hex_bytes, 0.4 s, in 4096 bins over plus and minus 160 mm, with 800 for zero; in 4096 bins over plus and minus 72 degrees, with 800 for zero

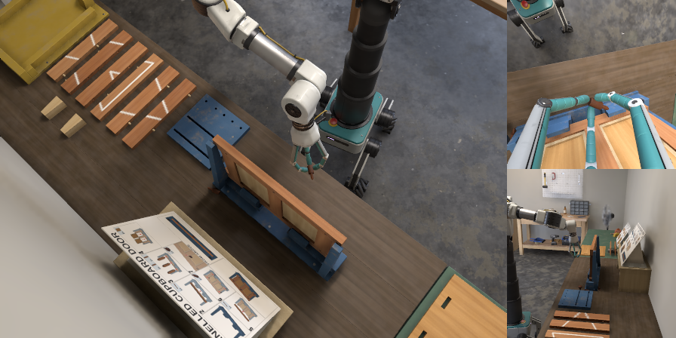R 75 1271 504, 11 97 -23, 11 -24 -96, 14, tips 0 -11 200, 13 6 201, -14 7 201. Base. Camera 2255, -7 93 36, 100 8 0

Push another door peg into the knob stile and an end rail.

A43C6A67179C7D1A9DFFF800800800800800800800800800800800800
